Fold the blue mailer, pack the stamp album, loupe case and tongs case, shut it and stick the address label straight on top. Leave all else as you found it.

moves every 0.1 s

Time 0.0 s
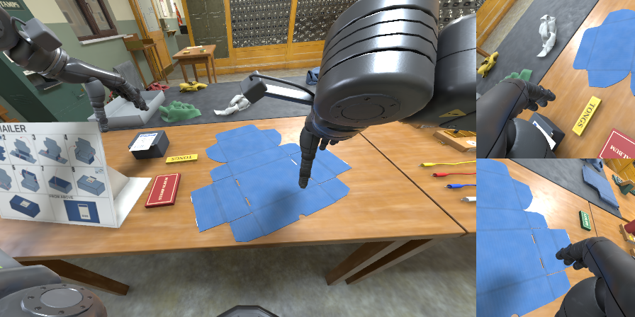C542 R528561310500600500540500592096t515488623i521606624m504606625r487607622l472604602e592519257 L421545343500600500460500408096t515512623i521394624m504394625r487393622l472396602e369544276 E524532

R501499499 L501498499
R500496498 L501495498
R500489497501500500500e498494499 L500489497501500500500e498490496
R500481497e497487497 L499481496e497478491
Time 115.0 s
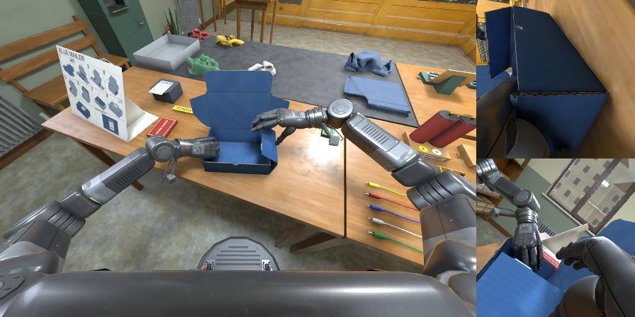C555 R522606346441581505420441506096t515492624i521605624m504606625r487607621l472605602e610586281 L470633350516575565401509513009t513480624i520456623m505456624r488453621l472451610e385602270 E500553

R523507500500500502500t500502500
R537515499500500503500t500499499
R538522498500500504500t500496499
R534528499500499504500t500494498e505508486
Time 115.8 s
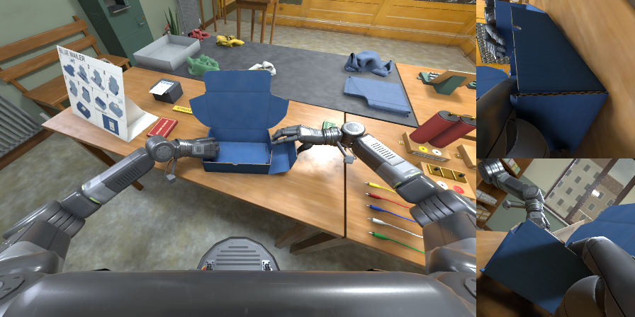C555 R541624345434575505426433505096t515486622i521605624m504606625r487607621l472605602e612593273 L470634350516575565401510513009t513480624i520456623m505456624r488453621l472451610e385602270 E500553

R496510501l499500500
hold
hold
hold
Rl500499501
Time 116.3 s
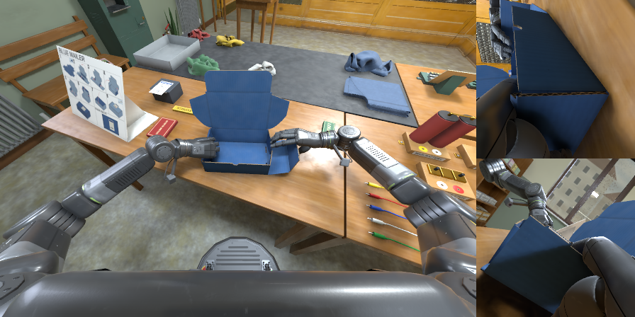C555 R541627345433574505426433505096t515488623i521605624m504606625r487607621l471605602e611594273 L470634350516575565401509513009t513480624i520456623m505456624r488453621l472451610e385602270 E500553

Rl501500500
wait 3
Rl499500500
Rt500500499
Rt500499499l499501500
Rt500499500
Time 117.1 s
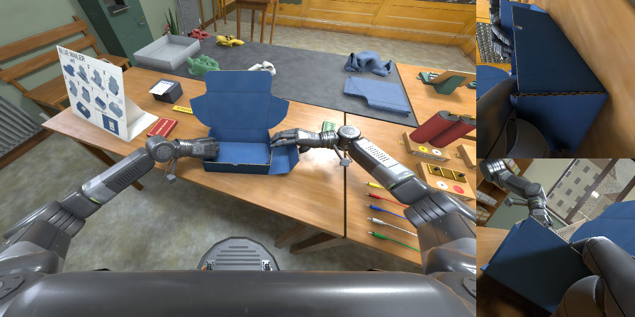C555 R541627345433574505426433505096t515487622i521605624m504606625r487607621l472603603e611594273 L470634350516575565401509513009t513480624i520456623m505456624r488453621l472451610e385602270 E500553

Rt500500501l500502499
hold
R493501503
R485501506500498501500l500499500
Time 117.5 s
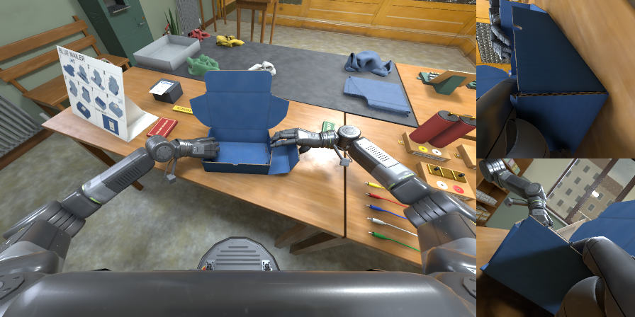C555 R540626345434575505426433505096t515487623i521605624m504606625r487607621l472605602e611594273 L470634350516575565401509513009t513480624i520456623m505456624r488453621l472451610e385602270 E500553

R483498507t500501500
R488493505 Lt503488498
R491487502l500498501
R491482501499500501500t500499500
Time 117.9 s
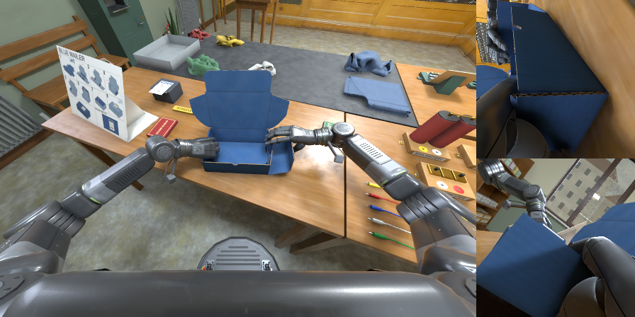C555 R535624346433574504426433503096t515489623i521605624m504606625r487607621l472604602e609595276 L470634350516575565401509513009t513480624i520456623m505456624r488453621l472451610e386602270 E500553

R489481502500500504500
R489482502500500506500
R488484501500500508500e497502502
R487486501500500508500e495506502
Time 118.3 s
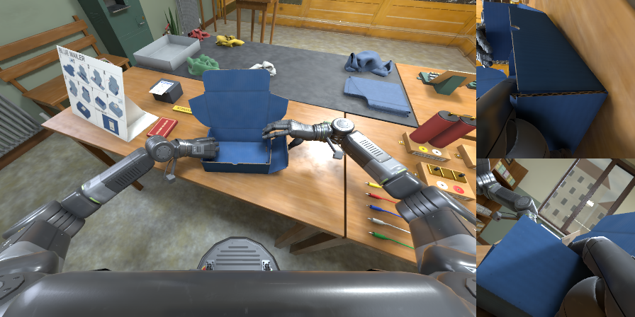C555 R531616346428569504431427504096t515487623i521605624m504606625r487607621l472602603e608595276 L470634350516575565401510514008t513479624i520456623m505456624r488453621l472451610e385602270 E500553

R486488502500500508500t500502500e490512501
R485491502500500509500e486518499
R485493502501500509500e484519499
R485495502501500508500t500502501e484518499
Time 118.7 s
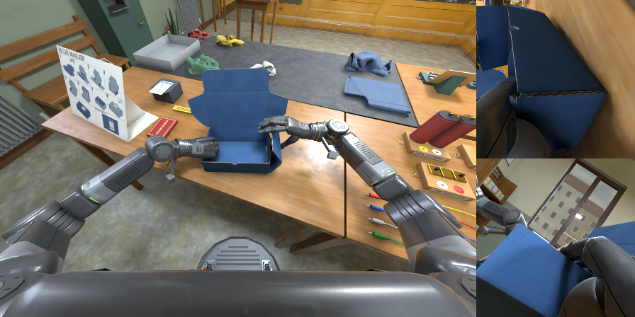C555 R525612347420560504440420503096t515487622i521605624m504606625r487607621l472602603e603600276 L470634350517575565401510514008t513479624i520456623m505456624r488453621l472451610e385601270 E500553

R488497501500500506500
R493499501
Rt500505501
hold
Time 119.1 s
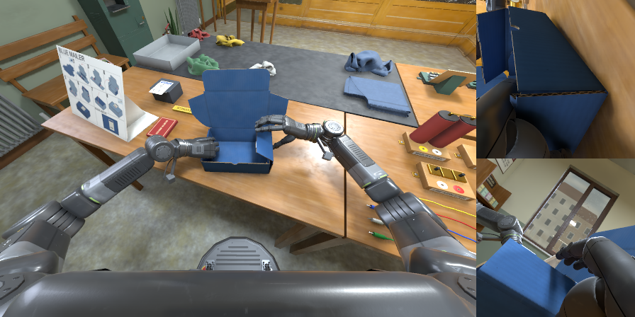C555 R522610347417556504444417503096t515486622i521605624m504606625r487607621l472602603e601603276 L470634350516575565401510514008t513479624i520456623m505456624r488453621l472451610e385601270 E500553

Rt500505501
hold
hold
Rt501503501
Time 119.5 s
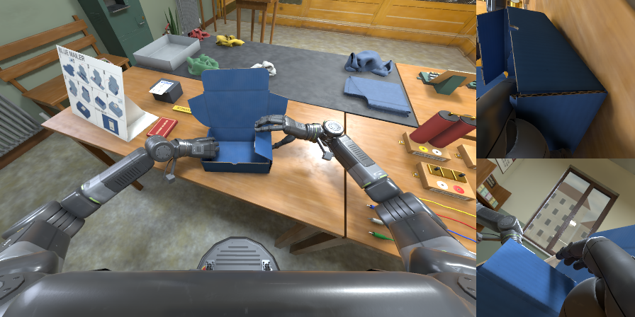C555 R522611347417556504444417503096t515488623i521605624m504606625r487607621l472602603e601603276 L470634350517575565401510514008t513479624i520457623m505456624r488453621l472451610e385601269 E500553

Rt501504501
hold
Ri500495501m500486501r500491501l499493504
Ri500484504m500484501r499484503l496486506
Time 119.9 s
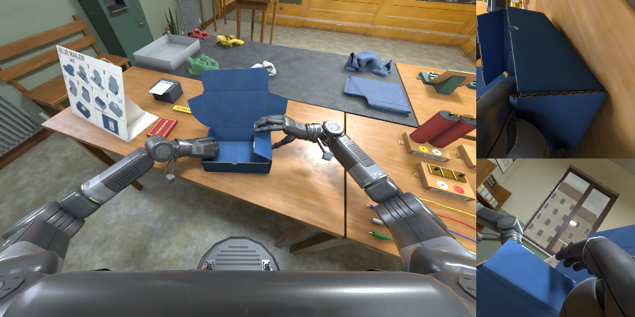C555 R522611347417556505444417503095t515490623i521602625m504598626r487601622l471598605e601603276 L470634350517575565401510514008t513479624i520457623m505456624r488453621l472451610e385601269 E500553

Ri502484504m499487502r497484502l496486505
Ri502484502m499491502r498484501l497485504
Ri501484501m499491502r499484500l498485503
Ri499484500m500490501r501486500l500485502
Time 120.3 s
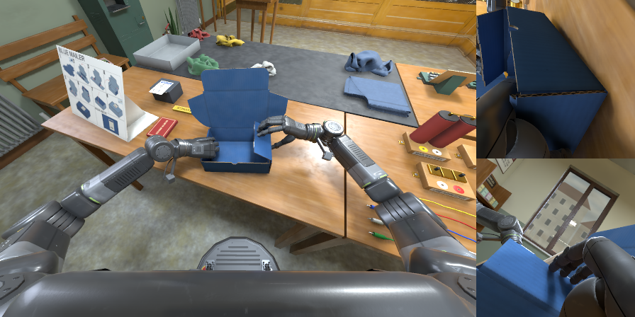C555 R522611347417556504444417503078t515489623i523580628m503584628r485579624l467578611e601603276 L470634350517575565401510514008t513479624i520457623m505456624r488453621l472451610e385601269 E500553

Ri499484499m500489501r501487499l502486500
Ri499484498m500489500r502488499l504487499
Ri499484497m501488499r501488499l504490499
Ri499485496m501488499r501489499l503493498
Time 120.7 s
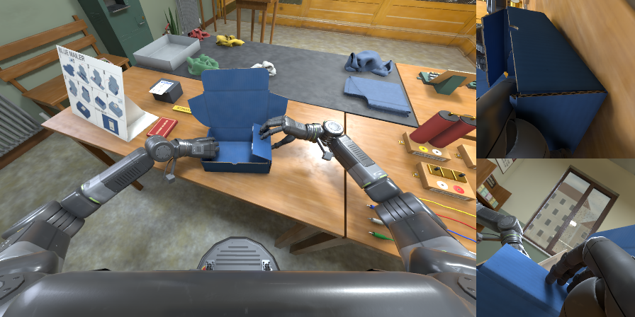C555 R522611347417556504445417503061t515489623i521560626m503569628r487564623l471562610e601603276 L470634350517575565401510514008t513479624i520457623m505456624r488453621l472451610e385601269 E500553

Ri499485495m501488498r501492499l502496499
Ri499486495m500489498
Ri499491497
Ri499500501m500497499
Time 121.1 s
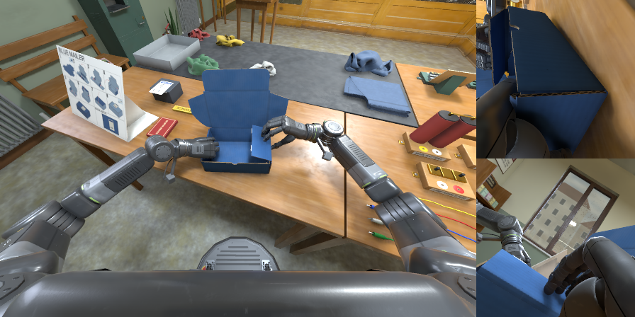C555 R522611347417555504445417503048t515489623i520547622m504557626r488558622l473559609e600603276 L470634350516575565401510514008t513479624i520457623m505456624r488453621l472451610e385601270 E500553

R498501501500500498500i500511504
R493503501499500487500
R488506502499500477500i502510502
R487507502499500475500i502507501
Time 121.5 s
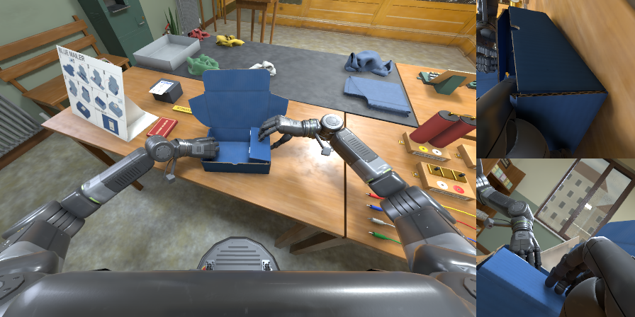C555 R519613347430572504429430503052t516491623i521559626m504557625r488558622l473559609e602599278 L470634350516575565401510514008t513479624i520457623m505456624r488453621l472451610e385601270 E500553

R489507501499500478500i501501500
R490508501499500480500i499497499
R490509501499500481500e501479516
R491511502499500480500
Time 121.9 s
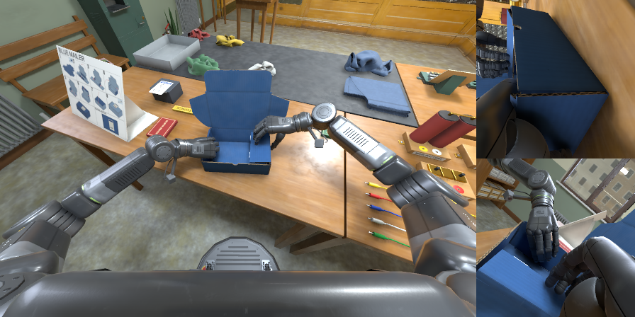C555 R517617347453588503412453504052t516490623i521558625m504557625r488558622l473559609e604591285 L470634350516575565401509513008t513480624i520457623m505456624r488453621l472451610e385602270 E500553

R492511502499500481500i500499500
R492512501499500481500
R492514501499500481500
R492514501499500481500
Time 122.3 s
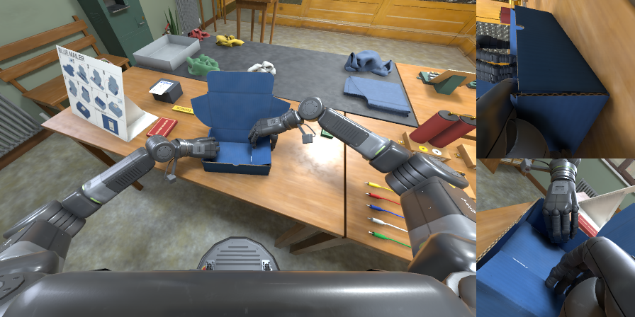C555 R515622347479598502402479505052t516489623i521557625m504557625r488558622l473559609e601584291 L470633350515575565401509512009t513480624i520457623m505456624r488453621l472451610e385602270 E500553

R493514501499500483500
R494512501499500487500
R495510501499500492500
R495507501499500496500
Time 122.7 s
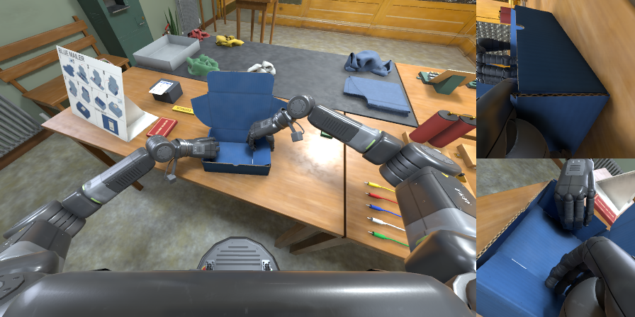C555 R515625348496600501400496505053t516489623i521557625m504557625r488558622l473559609e597580297 L470634350515575565401509512009t513480624i520457623m505456624r488453621l472451610e385602270 E500553

hold
hold
R495506501t499505501r500498500l500499500
R497508500499500499500t498506502i500496500r500494500l500494500
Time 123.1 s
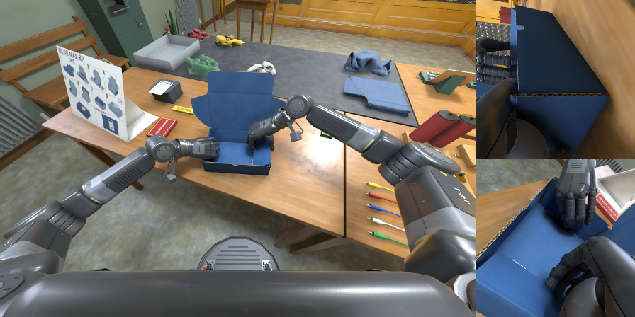C555 R515625348497600501400497506053t517489623i521557625m504557625r488557622l473559609e596580297 L470634350515575565401509512009t513480624i520457623m505456624r488453621l472451610e385602270 E500553

R500512500499500497500
R502512500r500496499
R504511500t501524504i500496498m500497498
R505510500501499501500t502539503i499490495m500493497
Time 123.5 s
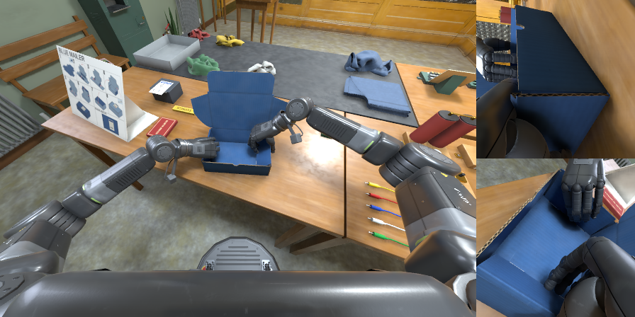C555 R518629347500600501400500506043t515496625i521553625m504555624r488551621l473553609e597580296 L470633350515575565401509512009t513480624i520457623m505456624r488453621l472451610e385602270 E500553

R506509500502499500500t503546499i499483491m501491495
R505508499503500500500t502534498i499483491m501493497
R504507499503500500500t501529496i500481491m500493498r500498500l500498500
R504508499504499500500t502538489i500476490m500486498r500496500l500495500e508500493
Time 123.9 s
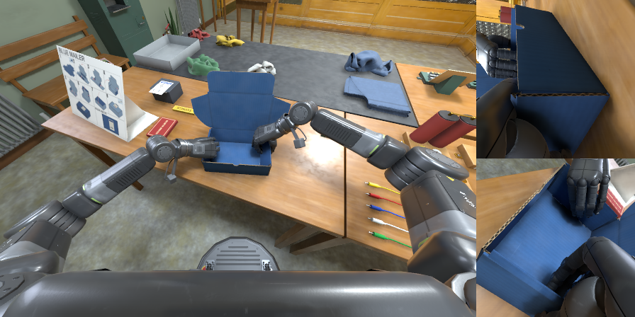C555 R521630347501600506400500506019t516514626i520548623m504548622r487550621l473552610e600581294 L470634350515575565401509512008t513480624i520457623m505456624r488453621l472451610e386602270 E500553

R504507499505499500500t503538489l500496500
R503506498505500501500t502536489
R501506498506500501500m500492495
R500505499506500501500t503530490
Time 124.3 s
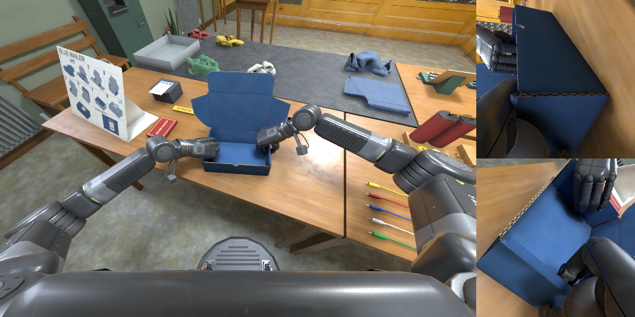C555 R523632347502599514400501506004t515523623i520542622m505542623r488547621l473549609e603580292 L470634350515575565401509512008t513480624i520458623m505456624r488453621l472451610e385602270 E500553

R499504499505499501500
hold
hold
hold
R499503499503499501500t502520494i499492496m501495497
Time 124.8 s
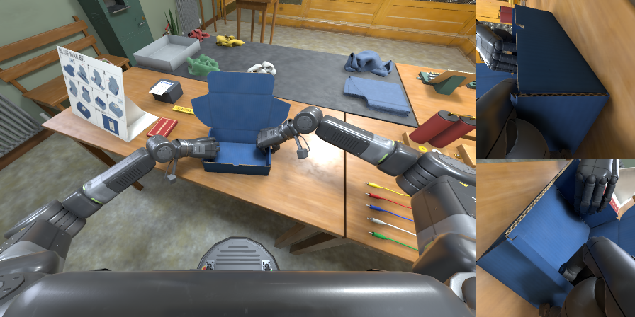C555 R523632347501598518400500505003t516524623i520542623m504542623r488547621l473549609e604580290 L470634350515575565401509512008t513480624i520458623m505456624r488453621l472451610e386602270 E500553

R499503499508499502500t502516496i499494497m501496497
R499502499516498504500t502512498i500496498m500496498
R499501498522497505500t501510498i500492496
R500500498526497505500t501508499i500493497m501498499
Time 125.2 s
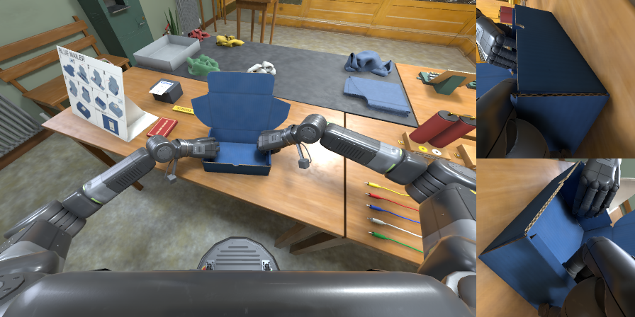C555 R523631347497593537400496503005t516523623i520543623m503543624r487547621l473549609e609582285 L470634350515575565401509512008t513480624i520458623m505456624r488453621l472451610e386602270 E500553

R500500499527497505500t500511498i500494497
R500501500524497504500t500510499i501495498
R500504500519498504500t500510498i500497498
R500507501512499502500i499498499
